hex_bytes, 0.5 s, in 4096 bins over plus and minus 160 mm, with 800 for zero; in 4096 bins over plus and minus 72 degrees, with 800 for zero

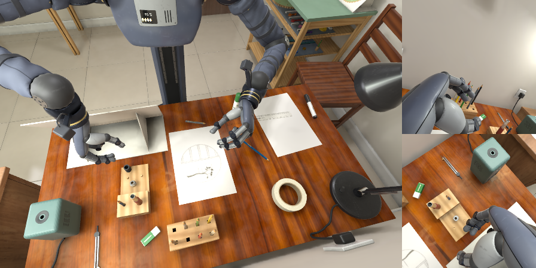R -237 522 244, 63 77 13, -64 60 -48, 37, tips 15 21 124, 24 72 125, 6 73 125, -10 40 66, -21 39 60. L 63 474 272, -82 36 -44, -37 23 90, 37, tips 15 -21 124, 24 -72 125, 6 -73 125, -10 -40 67, -21 -39 60. Base. Camera 708, 2 86 51, 100 -3 0

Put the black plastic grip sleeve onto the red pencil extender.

7AD87085C61E7B8900A828008217FA8008008008008008008008008008008008005CE8A7DAD6AD7E078CA9B8017E68018007FF7FF8068107F9800800800800800800800800800
